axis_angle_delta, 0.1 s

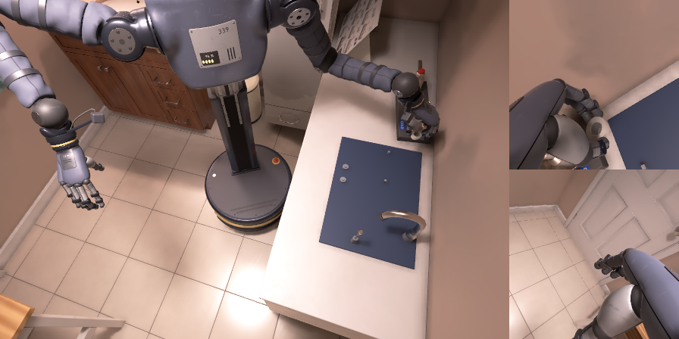R 352 -409 323, 0 0 -100, 100 0 0, 96, tips 15 -12 123, 21 106 124, 4 106 125, -13 107 122, -28 104 102. L 328 605 154, 1 0 -100, -48 -88 -1, 27, tips 15 -27 124, 24 -68 125, 6 -69 125, -10 -43 56, -22 -42 51. Base. Camera 800 -1 1011, -49 3 -87, 21 97 -8

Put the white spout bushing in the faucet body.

right position: -0.1 0.0 0.0; rotation: 0.29 -0.96 0.05 0.1; thumb: 0.0 0.0 0.0
left position: -5.3 -1.0 0.2; rotation: -0.44 0.08 0.89 1.1; gripper: 1.2; thumb: 0.1 -1.4 -0.4; index: -0.1 0.7 -0.2; middle: 0.1 0.7 -0.2; ring: 0.0 0.0 0.0; little: 0.0 0.0 0.0
